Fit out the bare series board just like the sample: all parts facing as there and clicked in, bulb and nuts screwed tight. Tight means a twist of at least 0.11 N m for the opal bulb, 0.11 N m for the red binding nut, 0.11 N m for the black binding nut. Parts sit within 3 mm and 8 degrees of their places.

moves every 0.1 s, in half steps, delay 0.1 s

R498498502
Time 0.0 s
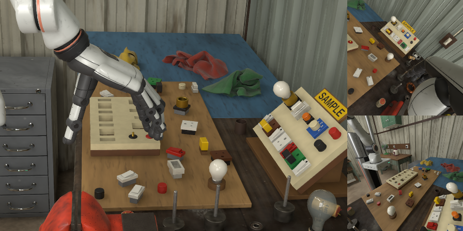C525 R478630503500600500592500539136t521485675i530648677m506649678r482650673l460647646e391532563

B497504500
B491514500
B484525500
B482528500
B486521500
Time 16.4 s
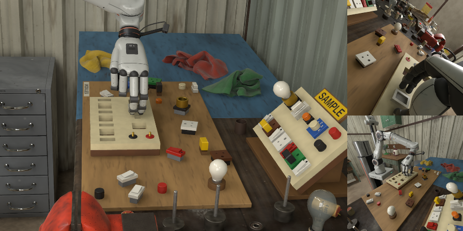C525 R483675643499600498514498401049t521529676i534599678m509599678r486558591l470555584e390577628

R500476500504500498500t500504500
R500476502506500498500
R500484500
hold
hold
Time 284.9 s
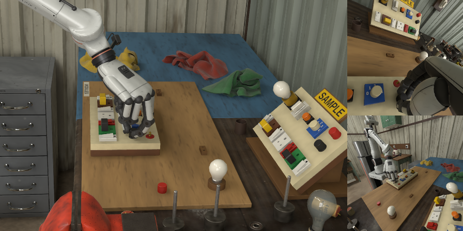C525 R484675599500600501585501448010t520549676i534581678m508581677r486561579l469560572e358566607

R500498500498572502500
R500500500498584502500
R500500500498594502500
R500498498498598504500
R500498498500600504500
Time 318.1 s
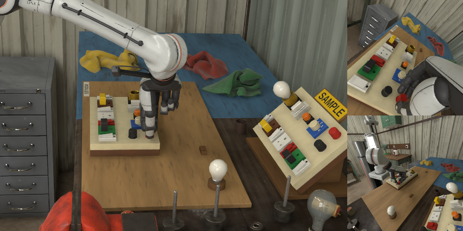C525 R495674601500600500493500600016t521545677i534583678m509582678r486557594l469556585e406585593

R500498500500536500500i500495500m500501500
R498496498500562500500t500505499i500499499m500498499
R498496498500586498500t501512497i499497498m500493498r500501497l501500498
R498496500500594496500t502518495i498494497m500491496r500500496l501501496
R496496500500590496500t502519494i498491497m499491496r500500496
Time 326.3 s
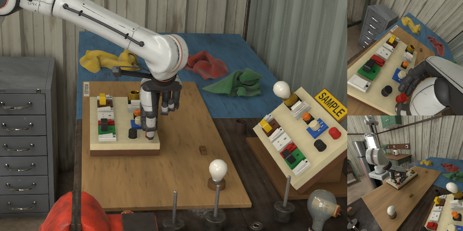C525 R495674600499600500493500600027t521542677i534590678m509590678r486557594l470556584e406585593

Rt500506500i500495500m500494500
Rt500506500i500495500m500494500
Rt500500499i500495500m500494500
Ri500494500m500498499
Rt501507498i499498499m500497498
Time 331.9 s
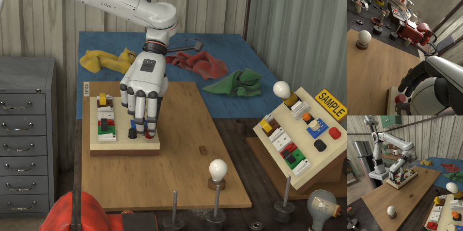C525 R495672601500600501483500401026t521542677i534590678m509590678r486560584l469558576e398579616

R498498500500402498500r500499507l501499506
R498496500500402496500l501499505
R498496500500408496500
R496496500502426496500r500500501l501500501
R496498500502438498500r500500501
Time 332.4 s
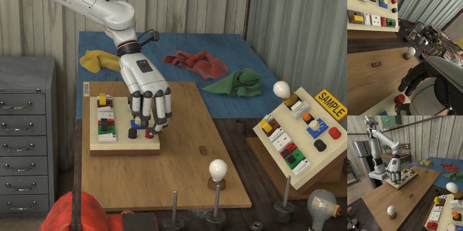C525 R495672601499600500568501427027t521542677i534590678m508591678r486557593l469556584e374569610

R498496498502444498500
R498496498502448498500
R498498498502456498500
R500496498502464496500
R500498498502466498500
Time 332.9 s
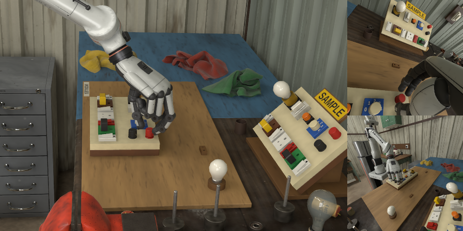C525 R494672601499600500596501471027t521542677i534590678m508591678r486557593l470556584e367567607

R500498498502464498500
R500500498502464500500
R498500498502464500500
R500500498502464500500
R500498498502462498500
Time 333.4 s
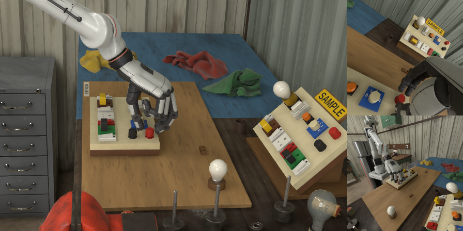C525 R494672601499600499600501504027t521542677i534590678m508591678r486557594l470556584e367567605

R500498500502462498500
R500498500502462500500
R500498500502460500500
R500498500504452500500
R500498500504440502500
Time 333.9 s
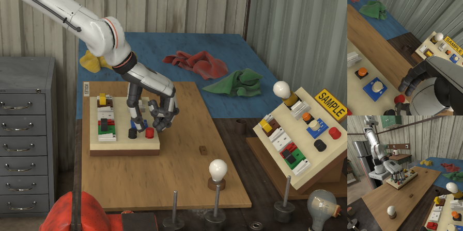C525 R495672600500600499592500540027t521542677i534590678m508591678r486557594l470556584e372568603

R500500498502436502500
R500502500502428502500
R498506500502416502500
R500510498502406502500
R500512498502404502500
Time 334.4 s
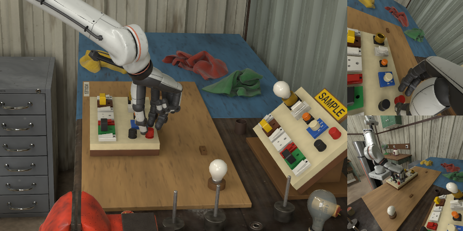C525 R495672601501600499547501588027t521542677i534590678m508591678r486557594l470556584e389574597

R500512500502416504500
R500508500502456506500
R500502502500488504500
hold
R498498500500500502500
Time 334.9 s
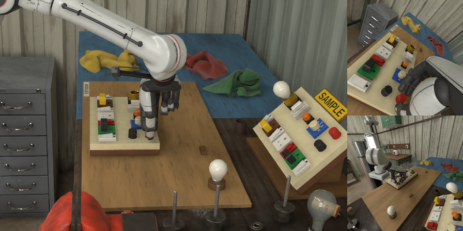C525 R495674601501600500493500600027t521542677i534590678m508591678r486557594l470556584e405585593

hold
hold
hold
Rt500503500i500499501m500498500
Rt500506500i500496501m500494500
Rt500506500i500494500
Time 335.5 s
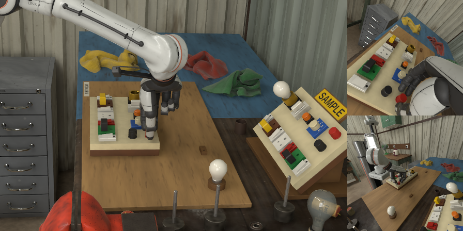C525 R495674601500600500493500600026t521543677i534590678m508590678r486557594l470556584e406585593

Rt500501499i500492499m500494499
Rt500500499i500493499m500494499
Ri500494500
Ri499500500m500496500
Rt500506499i499498499m500499499
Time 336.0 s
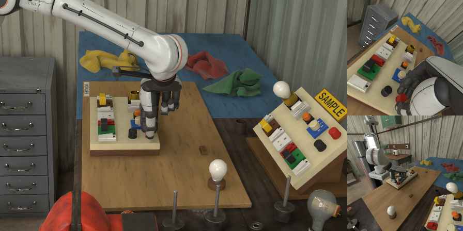C525 R495674601500600500493500600015t521545677i534581678m509581678r486557594l470556584e406585593

R496498500t501513497i498495498m500497498r500500496l500500497
Rt501516495i499493497m500495497l501500496
R498498500500502500500t502513497i499494498m500495498r500500496
R498498500500516500500t502513497i499493498m500494498r500500496l501501496
R498498502500536500500r500501496
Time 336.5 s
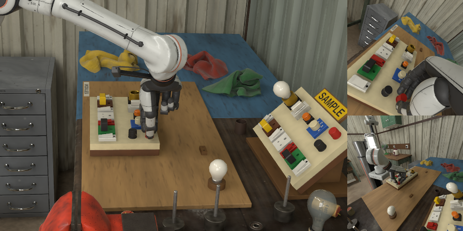C525 R495675600499600500495500600012t521547676i534580678m509581677r486557589l470556580e406585593

R498498502500562500500t501514496r500501496l500501497
R498498500500586498500t502516495i498492497m499493497r500501496l500501497
R496498500500594496500t502519494i498491497m499492497r500501496l500501497
R496498500500590496500r500501496l500501497
R496498500500582496500l500501497
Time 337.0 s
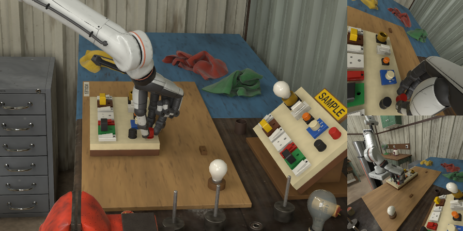C525 R495675600498600500559501581011t521548676i534579678m508580677r486559583l470558575e390575596

R496498500498570496500r499502498l500501498
R498498502498558498500
R498498502498554498500
R498498500498550498500
R496498500498544498500
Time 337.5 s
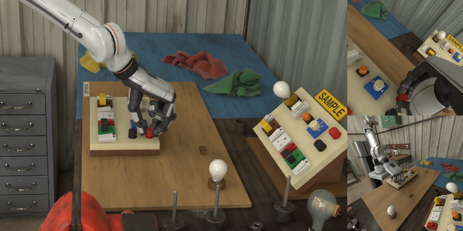C525 R495675600499600501595501532010t522548676i534579678m508580678r486560580l469559572e374569602

R498498502498538498500
R498498502498534500500
R498498502498534500500
R498498502498534500500
R498498502498534500500
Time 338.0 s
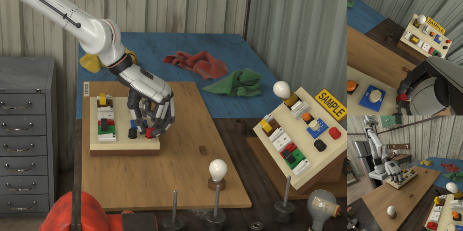C525 R495675600500600501600500498010t522548676i534580678m508580678r486560580l469559572e368567605

R498498502498534500500
R498498502498536500500t500516495m500492496r500501499
R498498502498536500500
R498500502498536502500
R498500500498536502500
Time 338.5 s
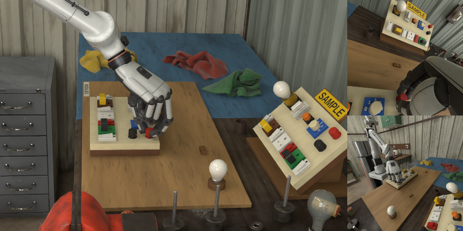C525 R495675601500600501594500465010t521549676i534580678m508580678r486561580l469559572e367567607

R498498500498544500500
R498498502500562500500
R498498502500576502500
R500498502498586502500
R500498502498592502500
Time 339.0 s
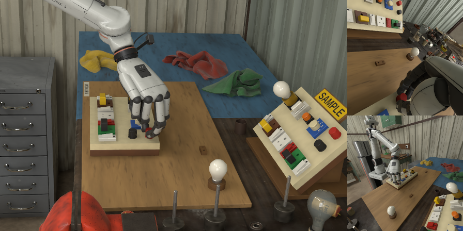C525 R495674601501600502561501420010t521549676i534580678m508580678r486561580l469559572e374569610

R498498500498596502500
R498498500498600502500
R498498500500600504500
R498498500502600504500
R498498500502584502500
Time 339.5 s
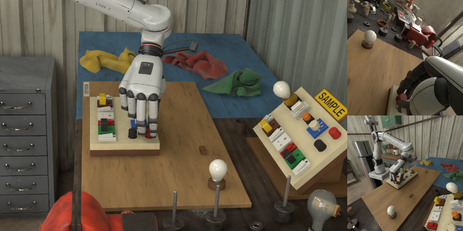C525 R495674601501600500473500404010t522548676i534580678m508580677r486561580l469559572e398579616

R498500500500546502500
hold
R498498500t500514496
Rt500515495
Rt500509497i499495498m500495498
Rt500502500i500499500m500499500
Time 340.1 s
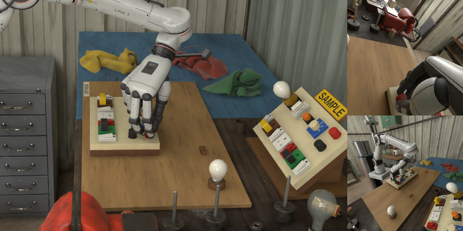C525 R495675601500600499446500416010t521548676i534580678m508580677r486561580l469559572e409587616

R498498500502496500500t500499500i500501500m500501500
R498498500500494500500t500499500i500502500m500502500
R498498500500488500500t500498500i500502500m500502500
R498494500500480500500t500498500i500503500m500503500
R498488500500464500500t500495500i500509500m500508500r500499502l501498503
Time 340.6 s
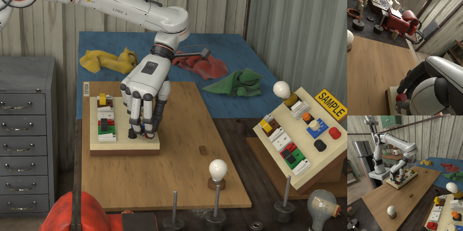C525 R495675601500600500452500412015t522546676i535582678m508583678r486561580l469559572e408586616

R498482500500430500500i499508500r501495505l500499505
R498482500500406498500t500498500i499505500r500497508l501496505
R496488502500400498500t500501500r500499505l501498507
R496494500500402498500r500500504l500500505
R498496500500404498500m501500500r500500503l501500505
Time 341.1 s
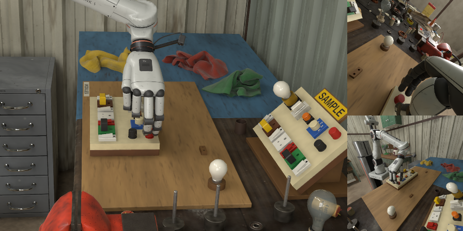C525 R495672601499600500525500403027t522542676i534590678m508590678r486557587l470555580e389574614

R498496500502406496500r500500503l501500503
R496496500502420496500r500500503
R496496498502436496500r500500503l500500501
R498498500502442498500r500500503
R498498500502446498500
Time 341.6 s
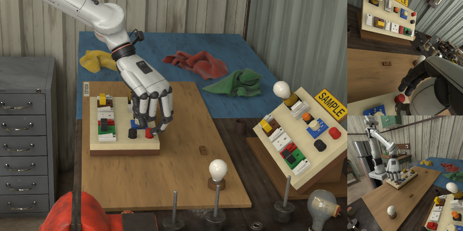C525 R494672601499600500585501447026t522543676i534590678m509590678r486557593l470556584e370568608

R498496498502454496500
R500496496502462496500
R498498498502466498500
R498498498502464500500
R500498498502464500500
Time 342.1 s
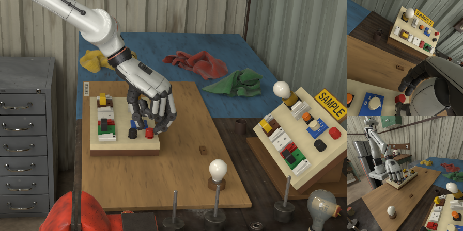C525 R494672601499600500599501485026t522543676i534590678m509590678r486557594l470556584e366567606

R502498498502464498500
R500500498502464498500
R500498498502462500500
R500498500502462500500
R500498500502462500500
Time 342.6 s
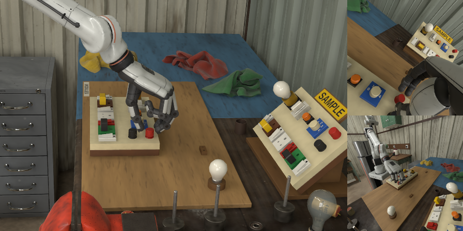C525 R495672600499600499598501520026t522543676i534590678m509590678r486557594l470556584e369567605

R500498500502462500500
R500498500502454500500
R500498500502444500500
R500498498504438500500
R500500498504430502500
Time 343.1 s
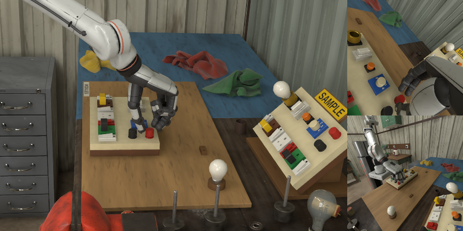C525 R495671601500600499579500561026t522543676i534590678m509590678r486557594l470556584e376569601

R500504500502418502500
R500508502502410502500
R500512500502404504500
R500514498502408504500
R500510500502442504500
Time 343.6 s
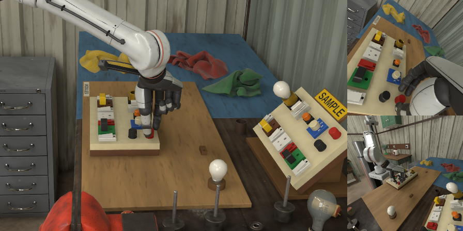C525 R495673601501600499510501600026t522543676i534590678m509590678r486557594l470556584e397579594

hold
R498498500500498504500
hold
hold
hold
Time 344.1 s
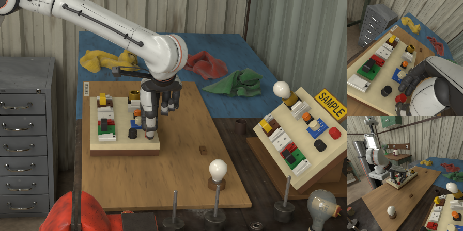C525 R495674601500600500493500600026t522543676i534590678m509590678r486557594l470556584e406585593

hold
Rt500504500i500494500m500495500
hold
Rt500504500i500494500m500495500
Rt500499500i500494500m500495500
Ri500494500m500495500
Ri500493499m500495500
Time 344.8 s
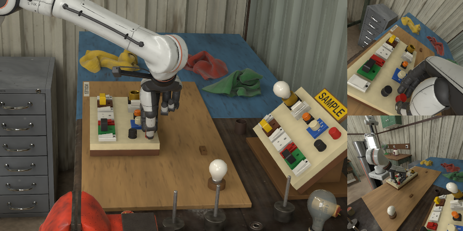C525 R495674600499600500493500600017t522545677i534583679m509584678r486557594l470556584e406585593

Ri500499499m500495500
Rt500505499i499496499m499499499
R498500498t501513497i498493498m499496498r499501496l501500497
Rt501519495i498490497m499493496r500500496
R498498500500510500500t501513496i498492497m500495497r500500496l501501496
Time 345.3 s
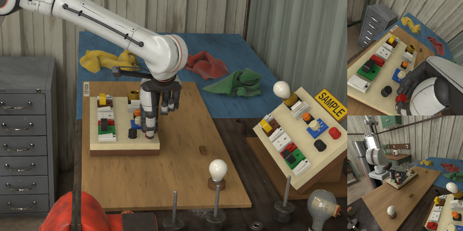C525 R495674601499600500493500600013t521546676i534580679m509580678r486557592l470556583e406585593

R498498500500528500500t501512497m500495497r500500496l501501496
R498498500500554500500r500500496
R498498500498580498500t502513497i498492497m500494498r500501496l500501497
R496498500498592498500t502516495i498490496m499493497r500501496l500501497
R496498500500592496500t502518495m499492497r499501496l500501497
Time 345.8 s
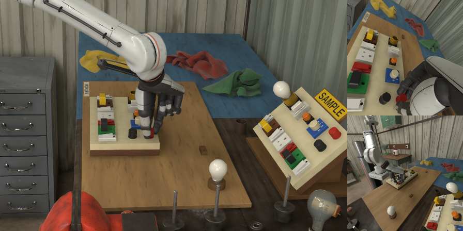C525 R495675601498600500540501592012t521546676i534579678m509580677r486558585l470557577e396578595

R496498500500586496500r499501496l500501497
R496498500498574496500l500501497
R496498500498560496500r500502498
R498498500498552496500
R498498502498552498500t502516495i498490497m500492496r500502498
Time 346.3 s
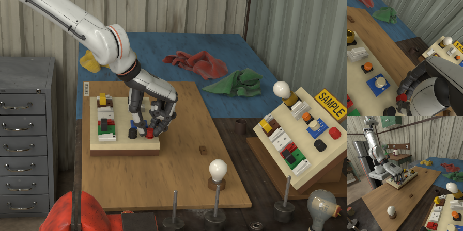C525 R495675600499600501590501544010t521548676i534579678m508580678r486559581l469559573e377570601

R498498502498546498500
R498498502498538498500
R498498502498534500500
R498498502498534500500
R498498502498534500500
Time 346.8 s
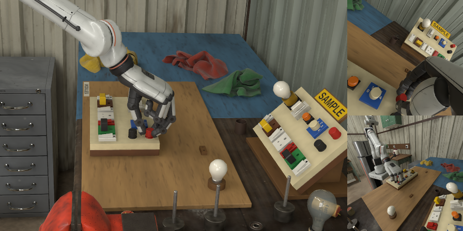C525 R495675600499600501600501506010t522548676i534579678m509580677r486561579l469559572e369568605

R496498502498534500500
R498498502498536500500
R498498502498536500500
R498498502498536500500
R498498502498536500500
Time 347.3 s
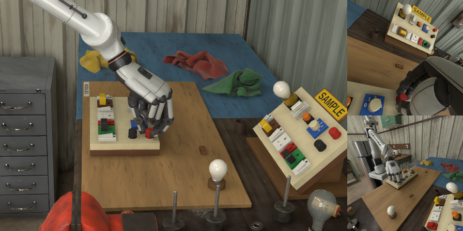C525 R495675600500600501596500473010t522548676i534579678m509580677r486561579l469559572e367567606

R498498502498536502500
R498498502498540502500
R498498502498554500500
R498498502498572500500
R500498502498584502500
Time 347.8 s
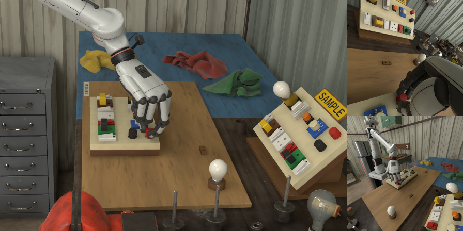C525 R495675600501600501576500435010t522548676i535579679m509580677r486561579l469559572e371568608

R500500502498592502500
R498498502500594502500
R498498502500596502500
R500498502500598504500i497489496
R500498500500598504500
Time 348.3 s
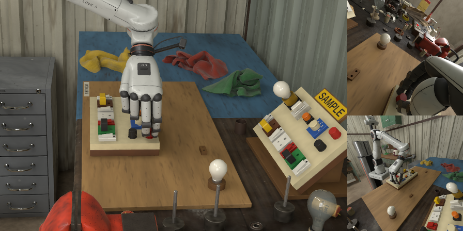C525 R495675601502600500499500400010t522548676i535579679m509580677r486561579l469559572e391575614

R498498500500594502500
R498498502500564502500
hold
R498498502502504502500
hold
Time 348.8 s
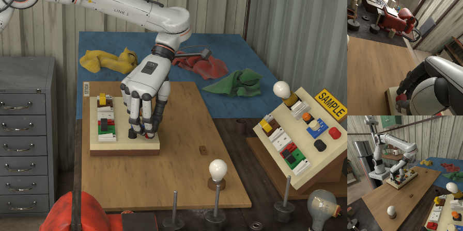C525 R495675601501600499446500416010t522548676i534579678m509580677r486561579l469559572e409586616

Rt500513496i498491496m500494497
R498498502t500505499i499497499m500498499
R498498502500498500500t500499500i500501500m500501500
R498498500500494500500i500501500m500501500
R498498500500490500500t500498500i500501500m500502500
R498496500500484500500t500498500i499502500m500502500
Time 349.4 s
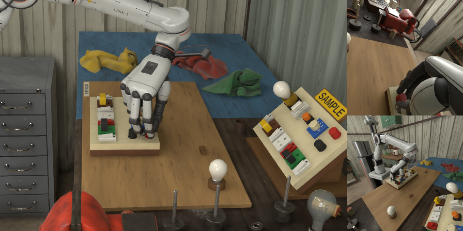C525 R495675601500600500448500414014t522546676i535581679m509581678r486561579l469559572e409586616

R498490500500474500500t500495500i500506500m500506500r500499501l500499501
R498486500500446500500i500512500m500508500r500500505l500499504
R498484500500416500500t500498500i499509499m500506500r500498505l500498504
R496486500500402498500t500501500i499503499r500498509l501498508
R496492500500402498500r500498507l501500505
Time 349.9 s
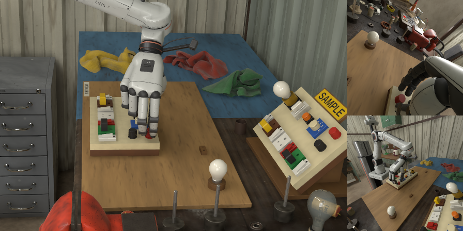C525 R495672601499600500497500400028t522542676i534592678m509590678r486559584l469557576e397579616

R496496500502404498500r500499506l501500504
R498496500502404498500l500500502
R498496500500412496500r500500503l500500502
R496496500500428496500l500500502
R496496498502440498500l501499502
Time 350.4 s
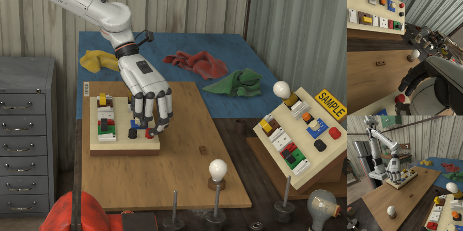C525 R495672601499600500575501434026t522543676i534591678m509590678r486557593l469557583e374569610

R498496498502446498500
R500498498502450496500
R500498498502458496500
R500496498502464498500
R498498498502466500500
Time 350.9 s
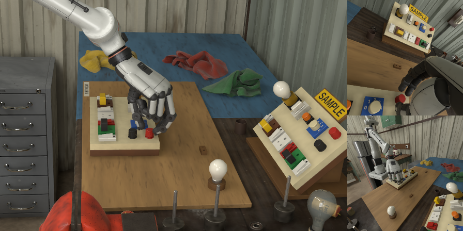C525 R495672601499600499597500475026t522543676i534591678m509590678r486557594l470556584e367567607

R498498496502466500500
R500498498502464500500
R500500498502464500500
R500500498502464500500
R500498500502462498500
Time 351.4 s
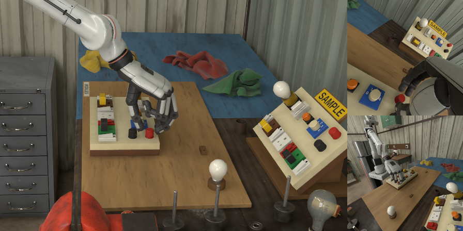C525 R494672600499600499600501509026t522543676i534591678m509590678r486557594l470556584e368567605

R500496500504462498500
R498498498504462500500
R500498500502458500500
R500498500502448500500
R500500500502440502500
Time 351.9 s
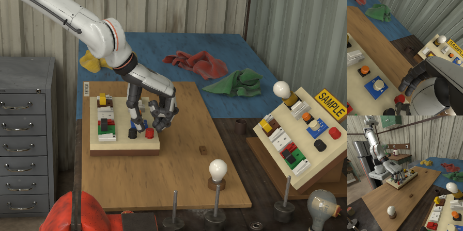C525 R495672601500600499589500546026t522543676i534591678m509590678r486557594l470556584e373568603

R500500498502436502500
R500502500502426502500
R500506500502414502500
R500510500502406504500
R500514498502404504500
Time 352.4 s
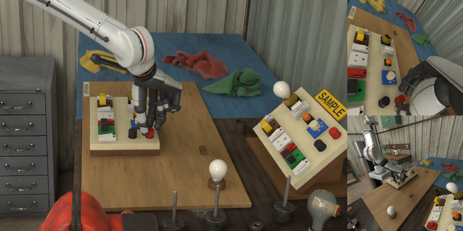C525 R495673601501600499536501593026t522543676i534591678m509590678r486557594l470556584e390575596

R500512498502424504500
R500506500502464506500
hold
hold
R498500500500500502500t500502500i500499500m500498500
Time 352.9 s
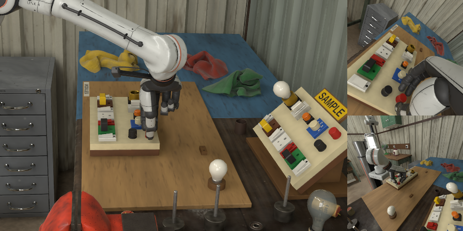C525 R495674601500600500493500600026t522543676i534591678m509590678r486557594l470556584e405585593

Rt500504500i500496500m500496500
Rm500496500
Rt500504500i500496500m500496500
Rt500498500i500496500m500496500
Ri500496500m500496500
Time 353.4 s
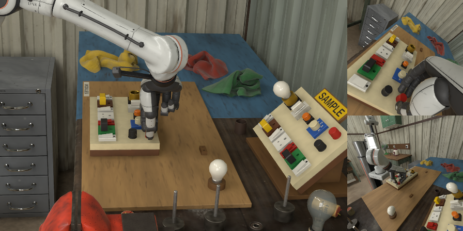C525 R495675600499600500493500600018t522546677i534586678m509585678r486557594l470556584e406585593

Ri500496500m500495500
Ri500496500m500495500
Ri500496500m501500500
Rt500501500i500501500m500499500
Rt500508498i499498499m500496498r500500499l500500499
Rt501513497i499495498m499493497r500500496l501500496
Rt501510498i499495499m499494498
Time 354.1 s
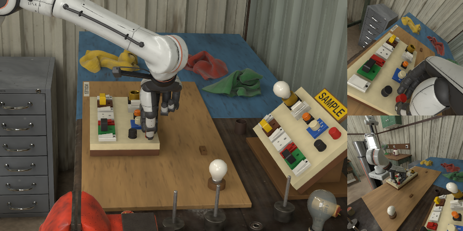C525 R495675601499600500493500600015t522545676i534582678m509581678r486557594l470556584e406585593

Rt501510497i499495498m499494497r500500496l501501496
R498496500t501511497i499494498m500493497r500500496l501501496
Rt501513497i499493498m500492497r500500496
R498496500500504500500r499501496l500501497
R496498500500520500500r499501496l500501497
